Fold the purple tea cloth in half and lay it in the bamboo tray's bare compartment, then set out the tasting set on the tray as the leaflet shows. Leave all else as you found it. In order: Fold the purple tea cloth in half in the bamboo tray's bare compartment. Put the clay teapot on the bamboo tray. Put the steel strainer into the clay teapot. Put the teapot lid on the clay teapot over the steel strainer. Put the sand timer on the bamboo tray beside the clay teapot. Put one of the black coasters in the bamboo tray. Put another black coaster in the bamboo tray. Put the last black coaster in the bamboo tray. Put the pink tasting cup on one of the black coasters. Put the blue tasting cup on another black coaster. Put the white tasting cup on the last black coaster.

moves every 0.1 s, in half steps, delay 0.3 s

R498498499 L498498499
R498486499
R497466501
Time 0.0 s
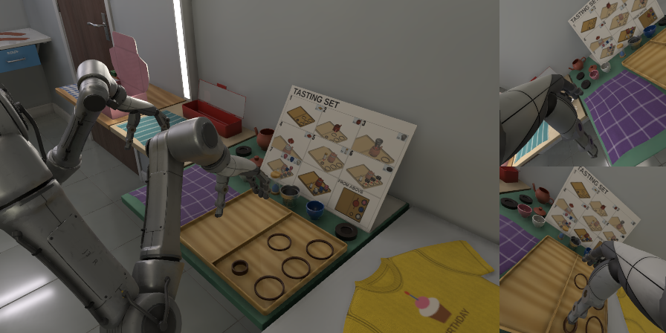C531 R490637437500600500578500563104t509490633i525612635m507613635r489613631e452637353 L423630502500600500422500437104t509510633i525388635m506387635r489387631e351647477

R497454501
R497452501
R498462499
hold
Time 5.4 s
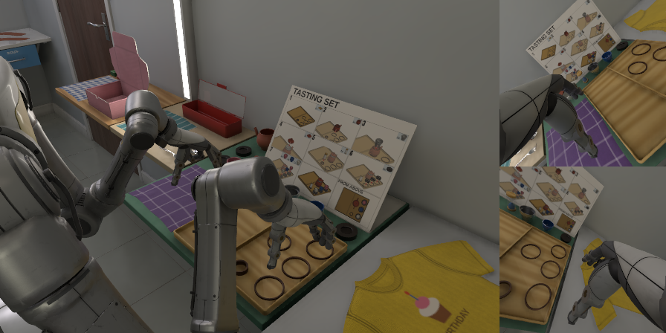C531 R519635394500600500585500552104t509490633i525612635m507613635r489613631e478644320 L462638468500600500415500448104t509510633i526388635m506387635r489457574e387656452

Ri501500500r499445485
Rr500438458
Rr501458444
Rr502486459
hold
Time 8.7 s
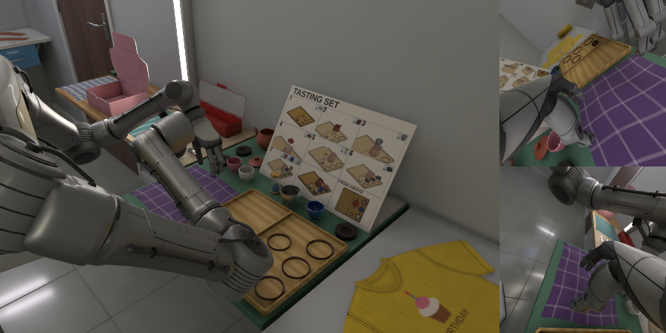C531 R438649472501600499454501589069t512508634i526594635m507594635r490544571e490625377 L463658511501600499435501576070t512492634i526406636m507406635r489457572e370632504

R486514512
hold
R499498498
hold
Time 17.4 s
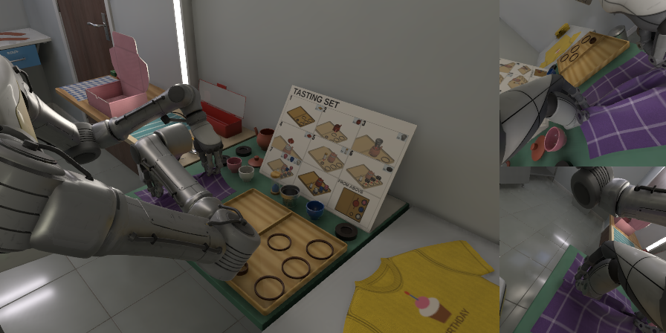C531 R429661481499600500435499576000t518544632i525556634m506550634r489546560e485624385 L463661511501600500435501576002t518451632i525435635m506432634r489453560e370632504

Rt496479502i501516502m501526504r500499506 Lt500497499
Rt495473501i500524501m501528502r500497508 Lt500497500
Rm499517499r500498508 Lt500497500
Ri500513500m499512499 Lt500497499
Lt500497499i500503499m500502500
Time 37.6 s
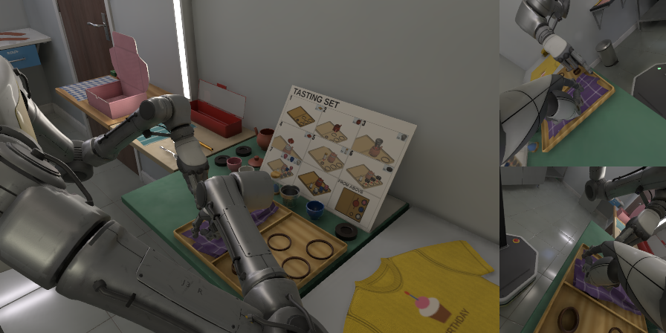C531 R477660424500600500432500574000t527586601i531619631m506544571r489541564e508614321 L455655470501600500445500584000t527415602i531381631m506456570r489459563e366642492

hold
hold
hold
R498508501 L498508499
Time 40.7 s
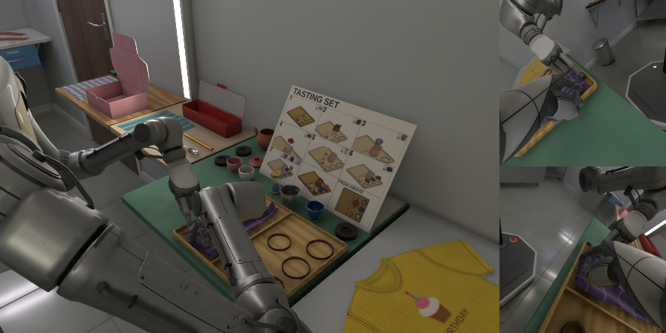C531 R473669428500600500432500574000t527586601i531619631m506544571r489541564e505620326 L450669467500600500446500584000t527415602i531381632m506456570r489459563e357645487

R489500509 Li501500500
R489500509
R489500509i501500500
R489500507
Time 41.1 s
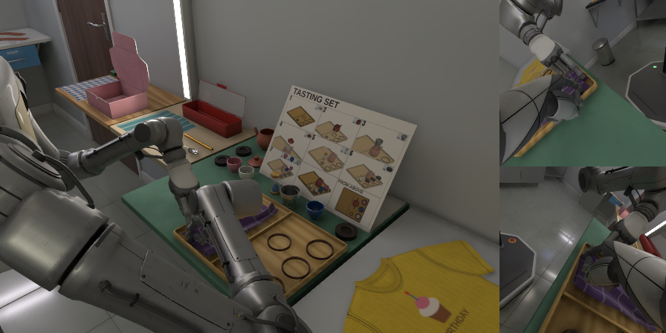C531 R471669430500600500432500574000t527586601i531618631m506544571r489541564e504621328 L450669467500600500446500584000t527415602i530381631m506456570r489459563e357645487

R494500505
R498500501
Ri500500501
hold
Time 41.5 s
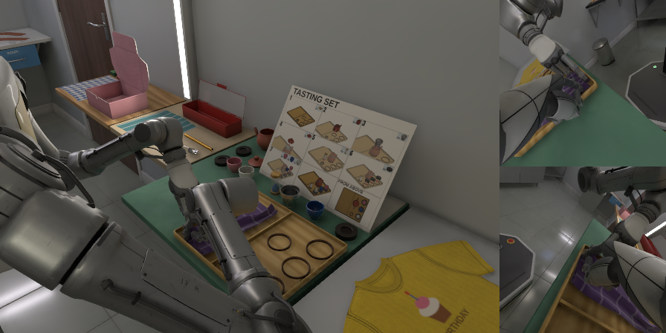C531 R469669433500600500432500574000t527586601i531618631m506544571r489541564e504622330 L450669467500600500446500584000t527415602i531381631m506456570r489459563e357645487

R499498498
R499490498 L498492499
R498478499 L498484499
R498468499e506492506 L501478498
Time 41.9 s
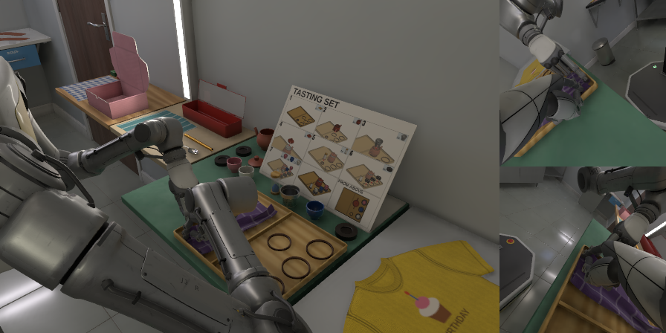C531 R469669433500600500432500574000t527586601i532619631m506544571r489541564e504622331 L450669467500600500446500584000t527415602i531381631m506456570r489459563e357645487

R501464498i500500499e509490505 L501478498
R510470495 L499478498
R522478490 L499478498
R529488486 L499480498e510500501
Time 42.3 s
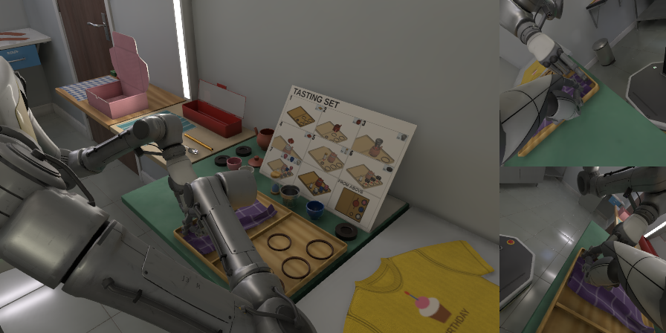C531 R469664433500600500432500574000t527586601i531618632m506544571r489541564e505621331 L450666467500600500445500584000t527415602i531381631m506456570r489459563e358645488

R534498483 L496482493
R537502482 L493486481
R534502483 L490494472
R532502485 L489500467
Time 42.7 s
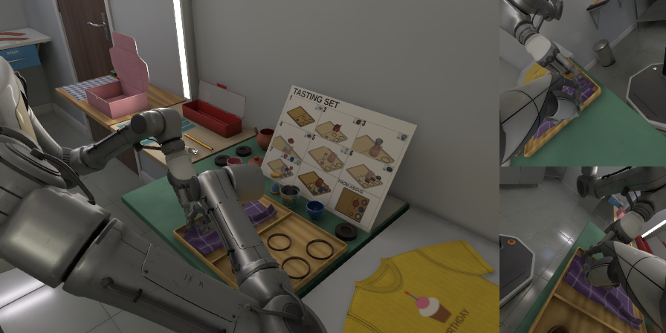C531 R474660431500600500432500574000t527586601i531619631m506544571r489541564e507618329 L450661467500600500445500584000t527415602i531381631m506456570r489459563e359644489

R525502487 L488502469
R515500492 L493500481
L496500493
hold
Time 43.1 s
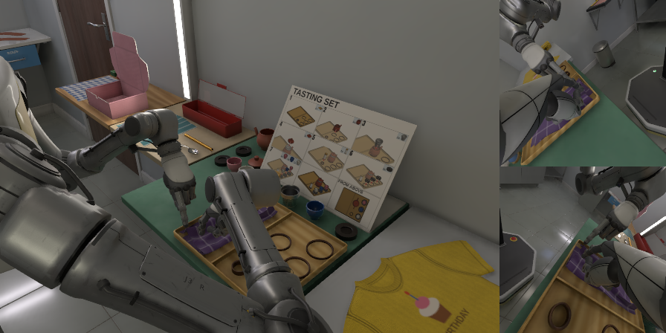C531 R480661428500600500432500574000t527586601i531619631m506544571r489541564e509615325 L449660462500600500445500584000t527415602i531381631m506456570r489459563e359646487

hold
hold
hold
R496508507 L499510498
R494518513 L499522498
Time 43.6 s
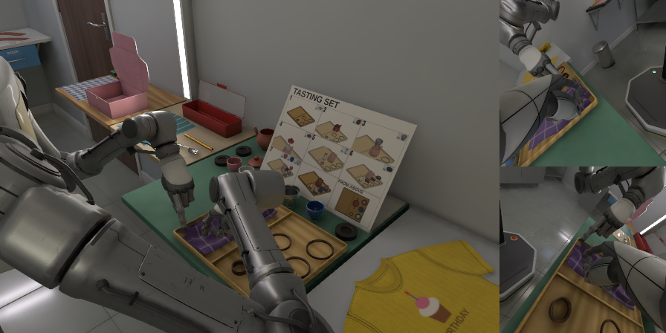C531 R482661427500600500432500574000t527586601i531619631m506544571r489541564e509614324 L448661459500600500446500584000t527415602i531381631m506456570r489459563e358646486

R494520513 L499526498
R495516509 L501522498
R497514503 L501516498
R498514499 L499512498
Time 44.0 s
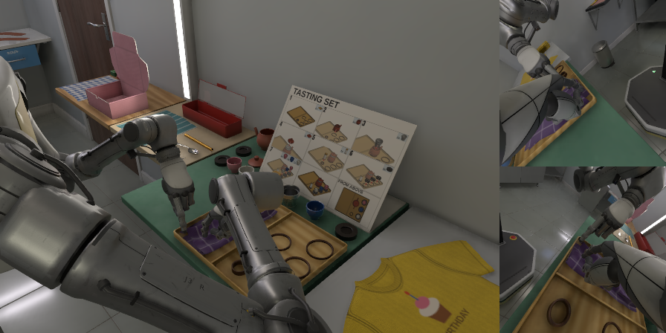C531 R482663428500600500432500574000t527586602i531619631m506544571r489541564e509615325 L448663459499600500446500584000t527415602i531381631m506456570r489459563e358647485

R499512498 L499512498e499504489
R499510498 L499510498
R498506499 L498506499
R498502499
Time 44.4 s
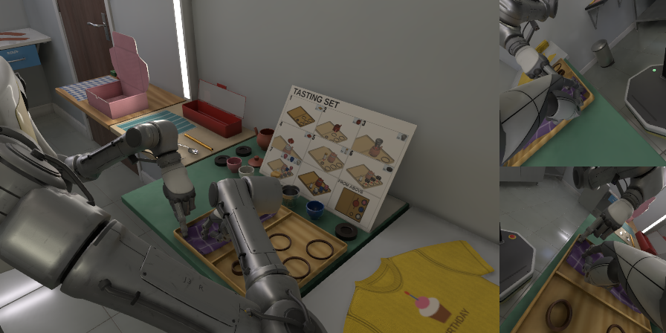C531 R482667430500600500432500574000t527586601i531619631m506544571r489541564e508617327 L448667459500600500446500584000t527415602i531381631m506456570r489459563e356647484

hold
hold
R504498493
R510498488 Li499501501
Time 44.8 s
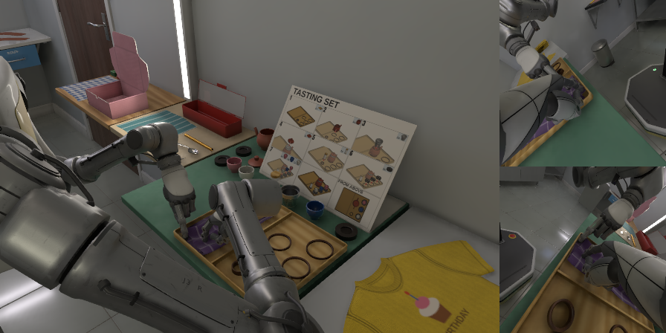C531 R481669430500600500432500574000t527586601i531618631m506544571r489541564e507618327 L448669459500600500446500584000t527415602i531381631m506456570r489459563e356648482

R512498487
R512498487
R512498487 L501500498
R512500487 Li500501500
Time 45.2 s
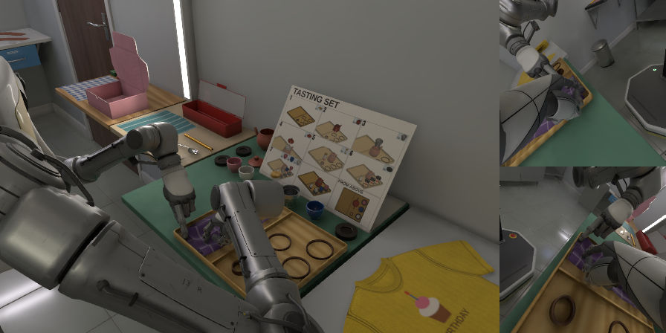C531 R483668428500600500432500574000t527586601i531619631m506544571r489541564e507617325 L448669459500600500446500584000t527415602i531381631m506456570r489459563e356648482

R510500486
R510498488 Li500501500
R506498494
hold
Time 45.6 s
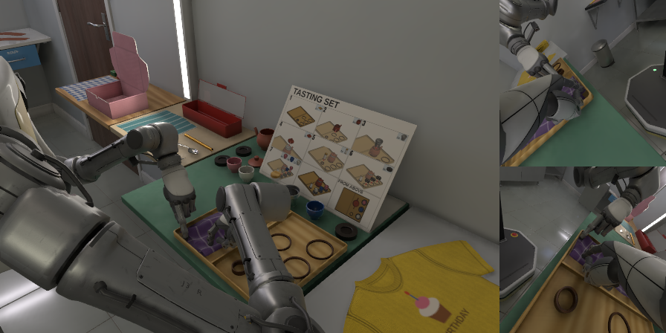C531 R485668426500600500432500574000t527586601i531619631m506544571r489541564e508616323 L448669459500600499446500584000t527415602i531381631m506456570r489459563e356648482

hold
hold
R498484499 Li500502501
R495472503 L498500499
R484476512
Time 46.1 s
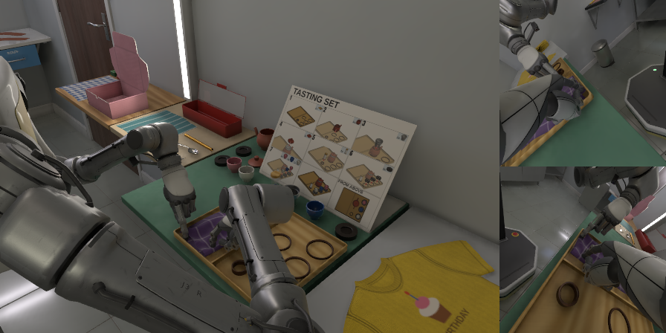C531 R487668425500600500432500574000t527586602i531619631m506544571r489541564e508615321 L448669459500600499446500584000t527415602i531381631m506456570r489459563e356648482

R473488521
R472500525
R477506520
R486510510
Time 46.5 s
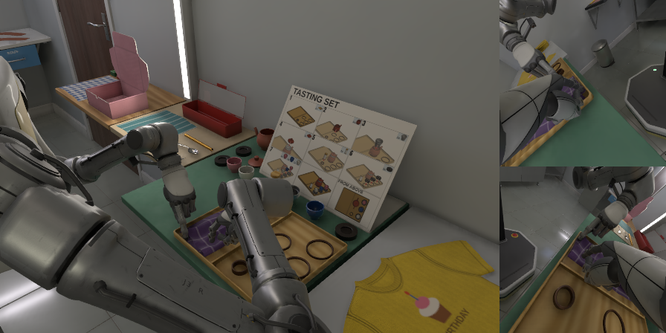C531 R486665426500600500432500574000t527586602i531619631m506544571r489541564e509614322 L448669459500600499446500584000t527415602i531381631m506456570r489459563e356648482

R493514504
R498516499
R501514498
R504508495
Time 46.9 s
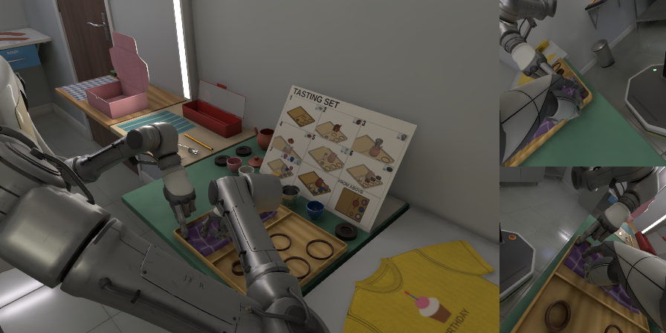C531 R481665430500600500432500574000t527586602i531619631m506544571r489541564e508616327 L448669459500600499445501584000t527415602i531381631m506456570r489459563e356648482

R507502490 Li499502501
R510500486
R510500486
R510500488i499498501
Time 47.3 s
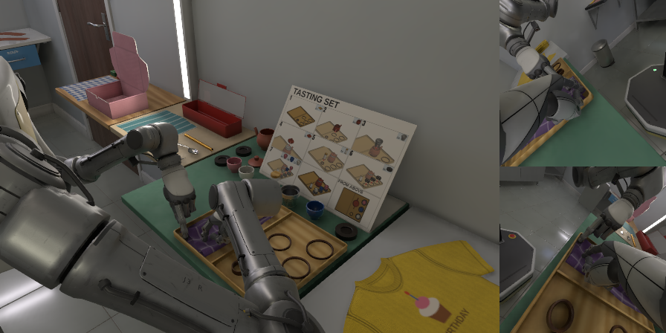C531 R482669430500600500432500574000t527586602i532619630m506544571r489541564e507618327 L448669459500600499445500584000t527415602i531381631m506456570r489459563e356648482

R510500488
R510500488 Li500502500
R510500486i500497502
R510500486
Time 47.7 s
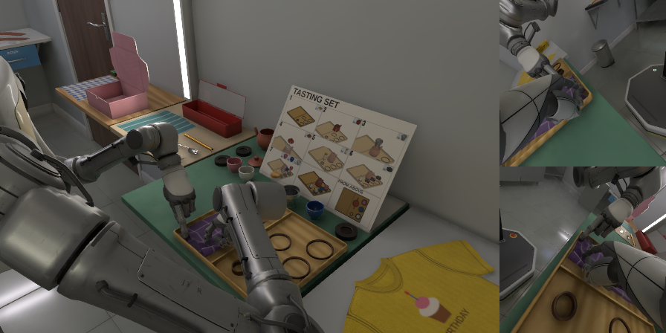C531 R484669427500600500432500574000t527586602i531620630m506544571r489541564e507616324 L448669459500600499446501584000t527415602i531381631m506456570r489459563e356648482

R510498488i500496502
Ri499495502 Li500502501
Ri499495501
hold
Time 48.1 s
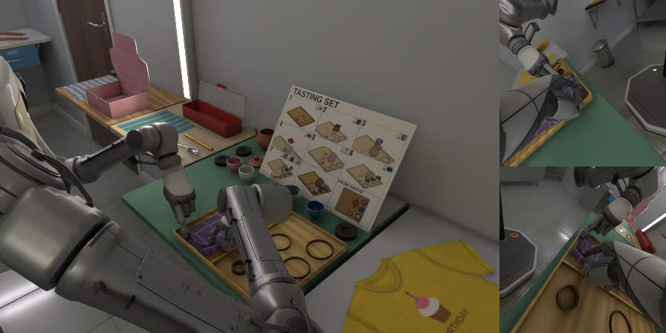C531 R486669425500600500432500574000t527586602i531621630m506544571r489541564e508615321 L448669459500600499446500584000t527415602i531381631m506456570r489459563e356648482

Ri500496501
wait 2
R502494494
R507488490 L498498499
R513486483 Li500502501
R517488480i500502499 L498496499
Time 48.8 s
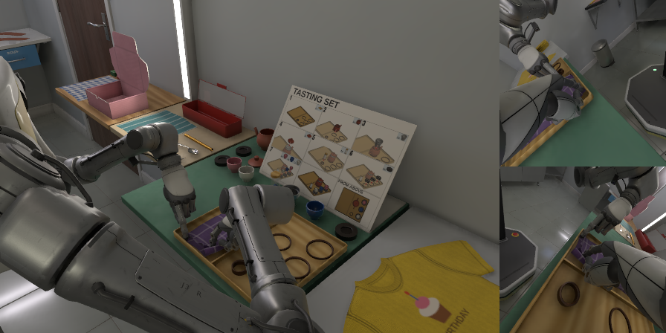C531 R487669424500600500432500574000t527586602i531618631m506544571r489541564e508615321 L448669459500600499446500584000t527415602i531381631m506456570r489459563e356648482

R517486480i500503499 L498494499
R515478479 L500490500
R513460479 L500476500i500499500
R513442477 L498462499
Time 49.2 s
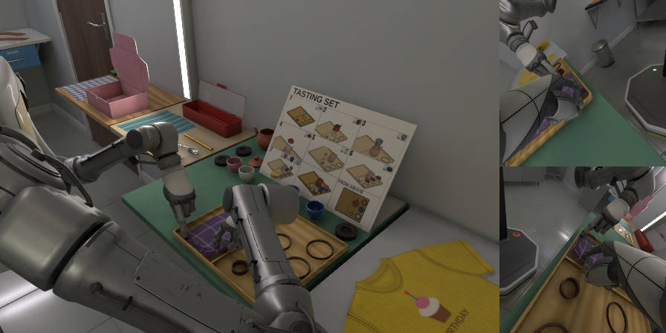C531 R490666421500600500432500574000t527586602i531616632m506544571r489541564e509612318 L448669459500600500446500584000t527415602i531382631m506456570r489459563e356648482

R514430475 L496450507i500499499
R514428475 L497442518e521486527
R510440480 L497434530e522480536
R507456485 L497432539e516464557
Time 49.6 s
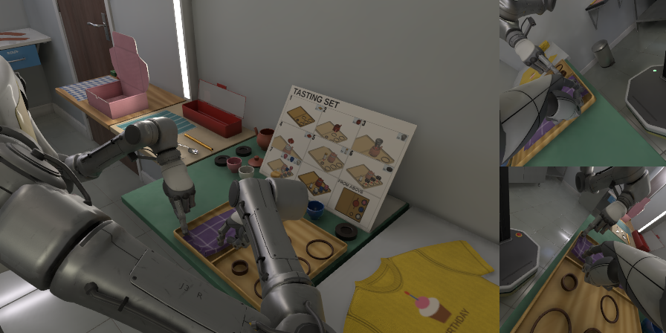C531 R493659417500600500432500574000t527586602i531618631m506544571r489541564e511606313 L448664459500600500446500584000t527415602i531382632m506456570r489459563e357647484

R504476493 L495442536e507452567
L496458528e503462551
L496478513
hold
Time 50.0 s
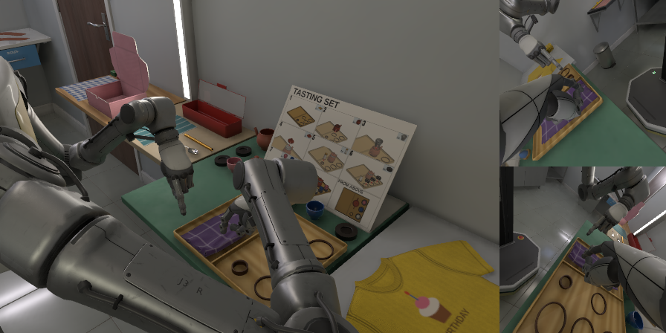C531 R496646413501600500432500574000t527586602i531618631m506544571r489541564e514598309 L448651465500600500446500584000t527415602i531382631m506456570r489459563e361642493

L498498499
hold
hold
hold
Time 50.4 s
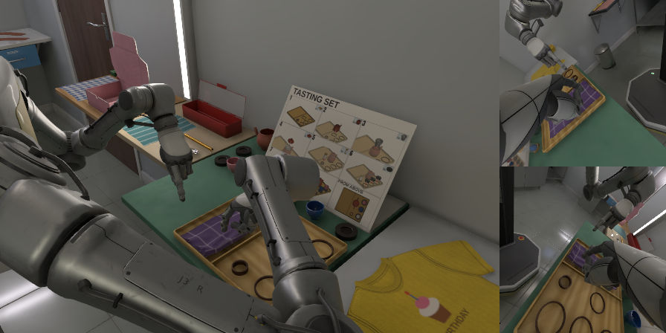C531 R496645412500600500432500574000t527586602i531618631m506544571r489541564e514598309 L447645469500600500446500584000t527415602i531382631m506456570r489459563e361637499

hold
L498500499
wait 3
R509502513 L515504511
R522508532500502500500 L535510521501496498500
R533514548500504500500 L558516535501492498500
R541518557500506500500 L573522543500490500500
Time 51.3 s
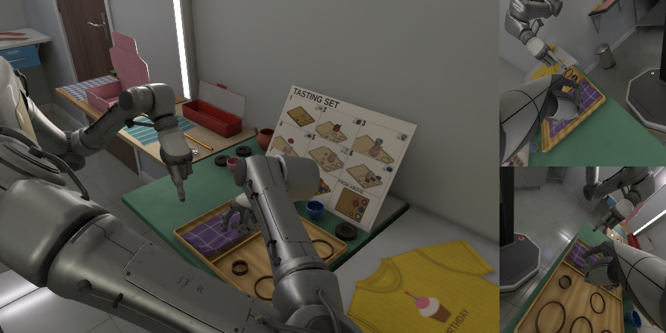C531 R496645412500600500432500574000t527586602i531618631m506544571r489541564e514598309 L447645469500600500446500584000t527415602i531382631m506456570r489459563e361637499

R545516560500508500500 L580524547500490500500e563496500
R545516560502508499500 L582524548501490498500e563496498
R543516559502506499500 L582522548503490497500e563492500
R542518561501506498500 L582522548503490497500e563488500
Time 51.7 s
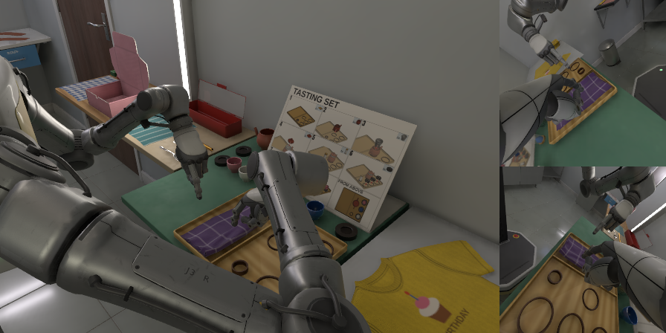C531 R501648420500600500434500575000t527586602i531618631m506544571r489541564e516600318 L456648474500600500442500582000t527415602i531382631m506456570r489459563e368636501

R544518562501508498500 L576526544502490499500e559488497
R545518560501508498500 L566532539501490498500
R543518557502506499500 L542540526
R536518555502506499500 L520544510
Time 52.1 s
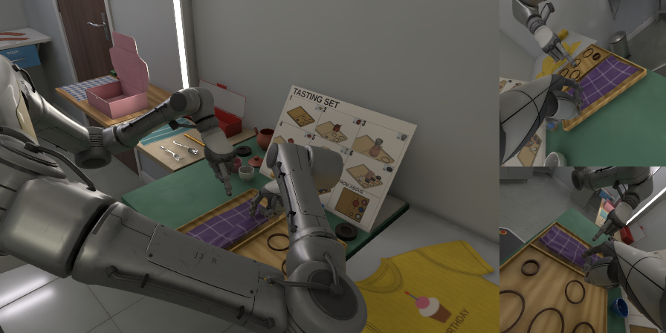C531 R511652433499600500437500578000t527586602i531618631m506544571r489541564e517602331 L474654485500600500437500578000t527415602i531382631m506456570r489459563e382634501

R521522540 L504538501
R509524526501502496500 L498528499
R500526515 L498520499
R493526510 L499516498
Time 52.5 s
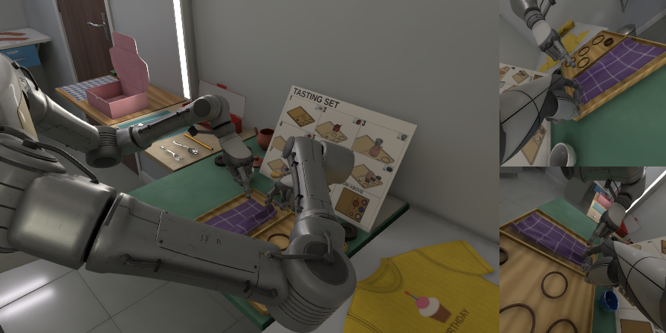C531 R521656446499600500441499581000t527586602i531618631m506544571r489541564e516603345 L486662492500600499433500574000t527415602i531382631m506456570r489459563e389633499

R491522508 L499508498
R492516506 L499502498
R492512506
R492512506
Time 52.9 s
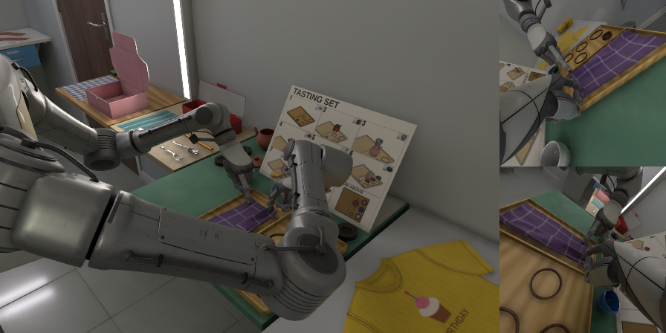C531 R522663452500600500442500582000t527586602i531618631m506544571r489541564e514605350 L486668492500600500433500574000t527415602i531382631m506456570r489459563e388635498

R494512505
R494512505 Li500500501
R496510501
R499506496
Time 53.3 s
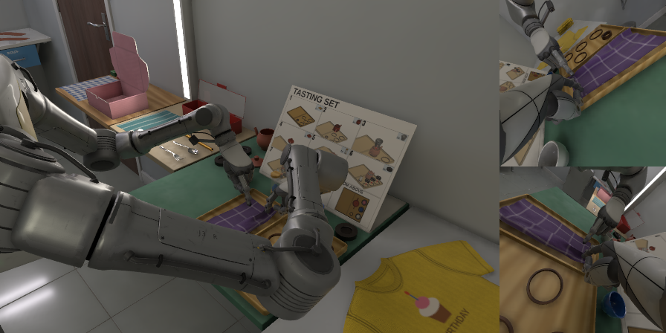C531 R521666454500600500442500582000t527586602i531618631m506544571r489541564e513607351 L486669492501600500433501574000t527415602i531382631m506456570r489459563e388635498

R505502491
R508500488
R510500488
R510500486
